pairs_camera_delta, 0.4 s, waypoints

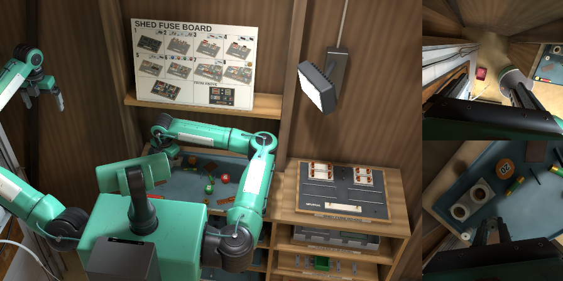R -171 91 1828, 2 69 73, 77 45 -45, 22. L -590 -124 1653, 2 72 69, 99 9 -12, 110. Base. Camera 1387, -2 -72 -69

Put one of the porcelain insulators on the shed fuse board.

R: position x=+58 y=-9 z=-28 rotation rx=+2.8 ry=+1.1 rz=+0.8 grip=-21 | L: position x=+1 y=+0 z=+0 rotation rx=+0.1 ry=+0.0 rz=+0.0 | base forward=+0 left=+0 turn_left=+0.0
